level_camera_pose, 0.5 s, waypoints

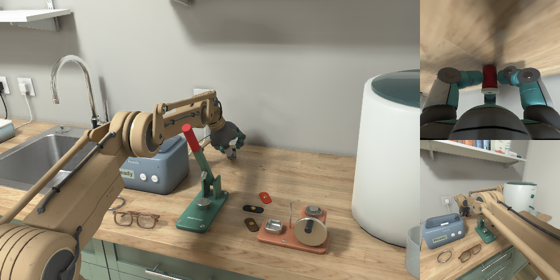R 47 598 1249, 40 89 20, 0 -22 98, 27, tips 0 -24 110, 21 12 111, -21 12 111. Camera 630, -2 41 91, 100 6 0
R512650562540589520500478598027t500500500i500500500m500500500

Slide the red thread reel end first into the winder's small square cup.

R512650562540589520500478598011t500503497i495498495m503498497
